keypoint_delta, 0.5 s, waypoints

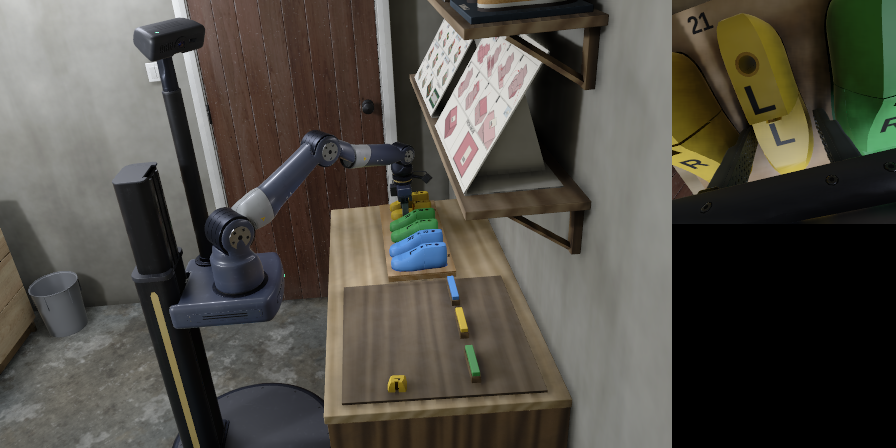R 141 969 1928, 0 100 0, 0 0 -100, 60. Base. Camera 1005, -5 45 89, 99 10 0

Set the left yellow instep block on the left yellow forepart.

R500449497500501500499501500 B500500500
